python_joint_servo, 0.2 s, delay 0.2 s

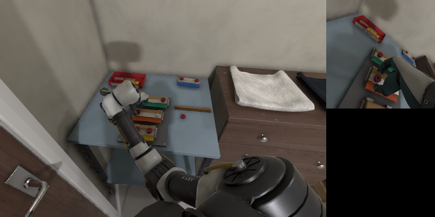R joints 29 -2 91 -29 -92 42, 546 -296 67, 1 0 -100, 65 -76 0, 37, tips 15 21 124, 23 73 125, 7 73 125, -10 40 66, -21 39 59. Torso joints 358. Base. Head -39 44. Camera 70 -55 611, 53 -45 -72, -63 -77 2
arm.servo_j([0.512, -0.033, 1.588, -0.508, -1.603, 0.734])
arm.gripper.move(0.037)
arm.move_thumb(0.015, 0.021, 0.124)
arm.move_index(0.023, 0.073, 0.125)
arm.move_middle(0.007, 0.073, 0.125)
arm.move_ring(-0.010, 0.040, 0.066)
arm.move_little(-0.021, 0.039, 0.059)
torso.move(0.358)
base.move(0.000, 0.000, 0.000)
head.move(-0.688, 0.771)

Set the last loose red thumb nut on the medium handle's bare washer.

arm.servo_j([0.527, -0.034, 1.603, -0.510, -1.631, 0.719])
arm.move_index(0.023, 0.072, 0.125)
head.move(-0.686, 0.772)
